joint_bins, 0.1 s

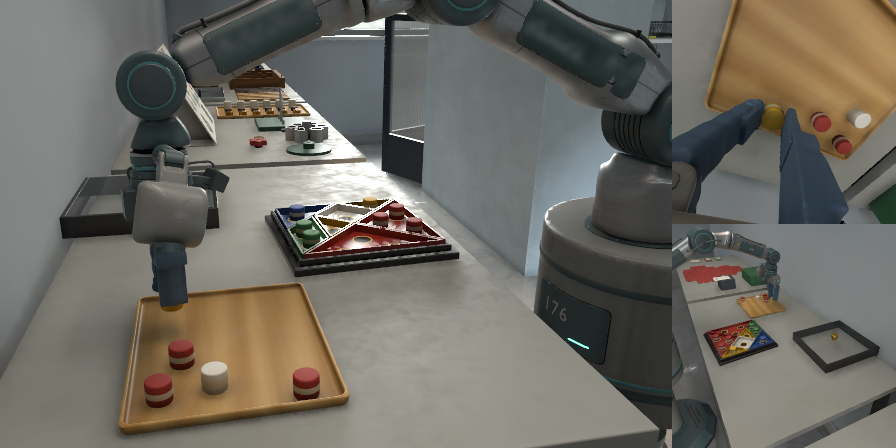R joints 6 57 57 6 67 -9, 753 -59 61, 1 9 -100, 0 100 9, 26. Torso joints 106. Base. Camera 854 653 394, -38 -86 -33, -91 41 0

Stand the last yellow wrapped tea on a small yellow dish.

132 118 145 128 122 123 57 128 128 128 128
